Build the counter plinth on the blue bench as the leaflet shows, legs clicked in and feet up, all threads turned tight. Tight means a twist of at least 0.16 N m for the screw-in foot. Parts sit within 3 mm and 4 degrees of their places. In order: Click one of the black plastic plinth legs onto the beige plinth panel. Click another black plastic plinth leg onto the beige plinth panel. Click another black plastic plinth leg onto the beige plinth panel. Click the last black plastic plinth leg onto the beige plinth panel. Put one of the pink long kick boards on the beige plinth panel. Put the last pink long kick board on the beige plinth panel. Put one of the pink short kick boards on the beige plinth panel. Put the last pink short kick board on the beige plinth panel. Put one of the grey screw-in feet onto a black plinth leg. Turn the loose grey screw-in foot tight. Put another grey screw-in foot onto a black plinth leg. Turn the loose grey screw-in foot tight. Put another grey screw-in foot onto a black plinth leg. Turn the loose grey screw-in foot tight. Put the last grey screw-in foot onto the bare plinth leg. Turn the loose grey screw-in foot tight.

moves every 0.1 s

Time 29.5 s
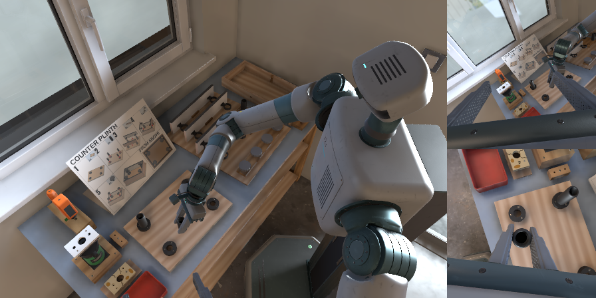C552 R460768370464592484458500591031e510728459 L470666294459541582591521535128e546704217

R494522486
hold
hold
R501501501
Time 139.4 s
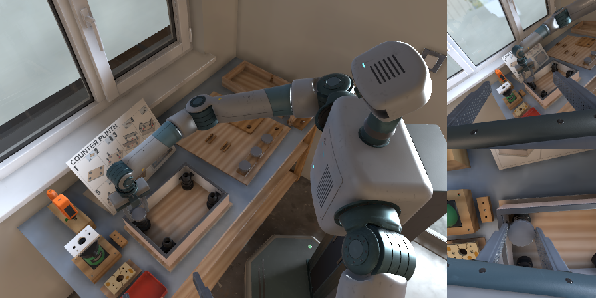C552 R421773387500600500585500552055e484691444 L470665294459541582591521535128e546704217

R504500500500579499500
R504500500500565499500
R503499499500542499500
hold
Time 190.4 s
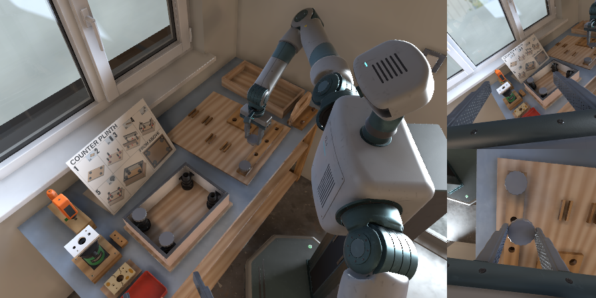C552 R533770479500600500418500558054e583663535 L470665294459541582591521535128e546704217

R463472514500459500500
R461477514500458500500
R458482513500458500500
R457484512500458500500
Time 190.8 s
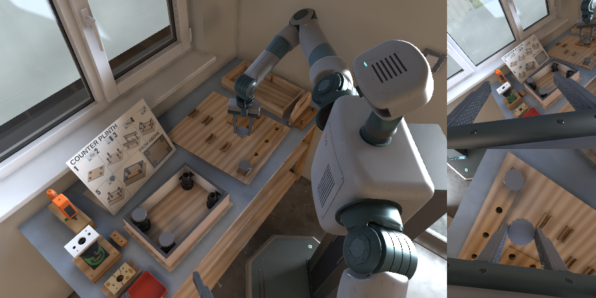C552 R521763484500600500401500517054e581663535 L470665295459541582591521535128e546704217

R456487511500457500500
R455489508500457501500
R454492504500457501500e470518495
R454494499500458501500e465519493
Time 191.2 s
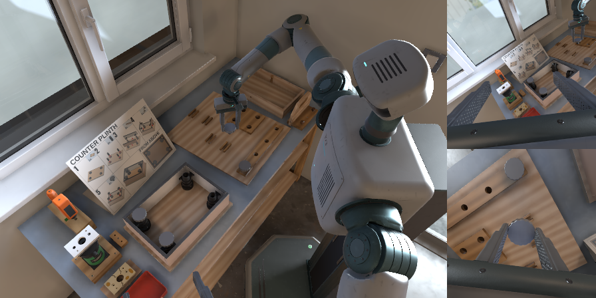C552 R507760486500600500404500471054e574668534 L470665295459541582591521535128e546704217

R455495492501458501500e462520492
R458497485501458501500
R462498476501458501500
R467498468500458500500
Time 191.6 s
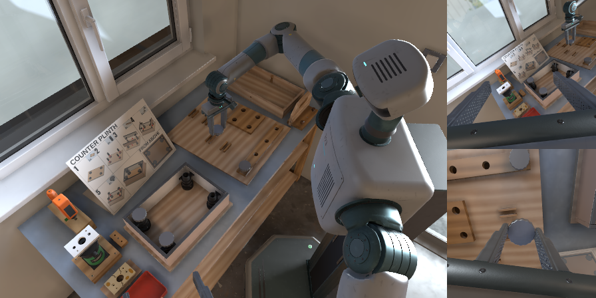C552 R493759481500600500427500432054e562675531 L470665295459541582591521535128e546704217

R474499462500458500500
R479499458500457500500
R485500456500458501500
R489500454500458501500
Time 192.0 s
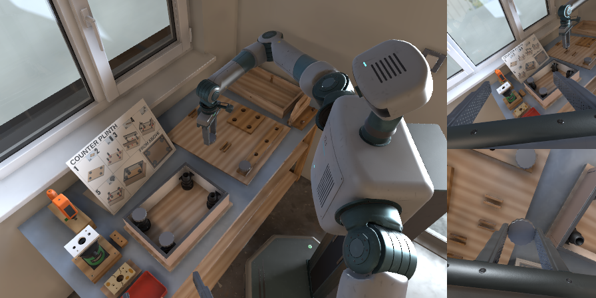C552 R486759469500600500464500407054e550681527 L470665294459541582591521535128e546704217

R492501453500458501500
R494502451500458500500
R495504446500461500500e459516475
R496506443500466500500e457516472
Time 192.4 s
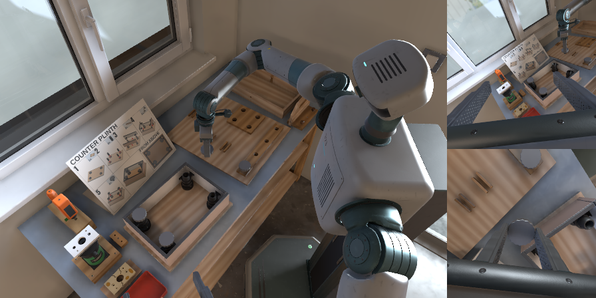C552 R484760453499600500508500400054e539686520 L470665294459541582591521535128e546704217

R498509449500476500500
R499509460500486500500
R500507476
hold
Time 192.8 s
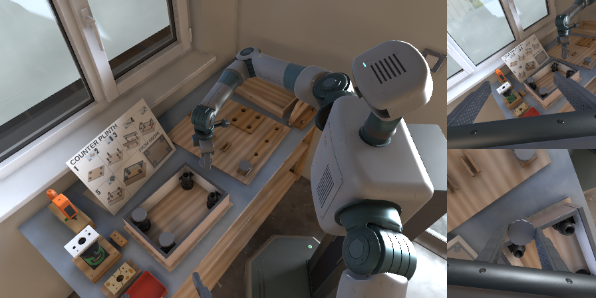C552 R483763441500600500524500403054e529691513 L470665294459541582591521535128e546704217

hold
hold
R501499500
hold
R500499499
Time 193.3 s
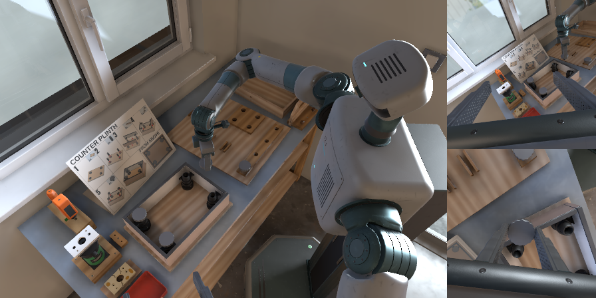C552 R483763440500600500524500403054e528691513 L470665294459541582591521535128e546704217

R493499498
R484500496
R473500493
R464500491
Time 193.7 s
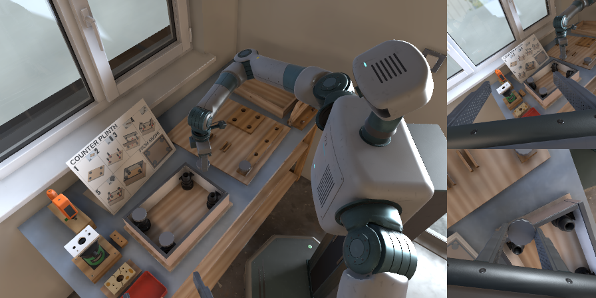C552 R479763439500600500524500403054e526692511 L470665294459541582591521535128e546704217

R459500489
R458501489
R464505490
R473510493
